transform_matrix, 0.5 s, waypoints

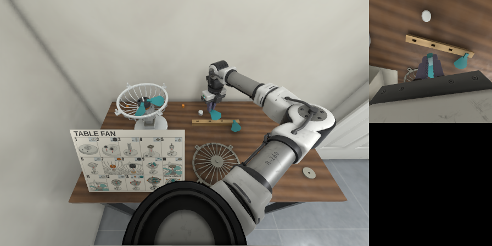R 785 -140 140, 0 0 -100, 47 -88 0, 13. Base. Head 0 52. Camera 246 0 696, 62 0 -78, 0 -100 0
matrix: 0.885 0.466 0.001 0.785 0.466 -0.885 0.000 -0.140 0.001 0.000 -1.000 0.140; gripper: 0.013
base: 0.000 0.000 0.000
head: -0.001 0.900

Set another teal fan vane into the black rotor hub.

matrix: 0.460 0.888 -0.001 0.784 0.888 -0.460 -0.004 -0.075 -0.004 0.001 -1.000 0.186; gripper: 0.000
head: -0.003 0.898
